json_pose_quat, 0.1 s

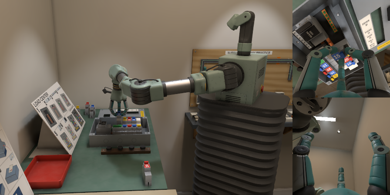R 205 -203 345, -1 15 99, 90 -43 7, 142, tips 0 -82 147, 71 41 147, -71 41 147. L 588 283 120, 10 -13 -99, 60 -78 16, 23, tips 0 19 145, 17 -9 146, -17 -9 145. Base. Camera -259 1302 604, 52 -80 -29, -84 -55 1
{"right": {"position": [0.205, -0.203, 0.345], "rotation": [0.529, -0.037, -0.067, -0.845], "gripper": 0.142, "thumb": [0.000, -0.082, 0.147], "index": [0.071, 0.041, 0.147], "middle": [-0.071, 0.041, 0.147]}, "left": {"position": [0.588, 0.283, 0.120], "rotation": [0.076, 0.944, 0.320, 0.029], "gripper": 0.023, "thumb": [0.000, 0.019, 0.145], "index": [0.017, -0.009, 0.146], "middle": [-0.017, -0.009, 0.145]}, "base": [0.000, 0.000, 0.000]}

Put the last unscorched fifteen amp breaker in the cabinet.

{"right": {"position": [0.204, -0.202, 0.345]}, "left": {"position": [0.586, 0.283, 0.110], "rotation": [0.077, 0.944, 0.320, 0.030], "gripper": 0.008, "thumb": [0.000, 0.008, 0.140], "index": [-0.001, -0.001, 0.136], "middle": [0.000, -0.002, 0.136]}}
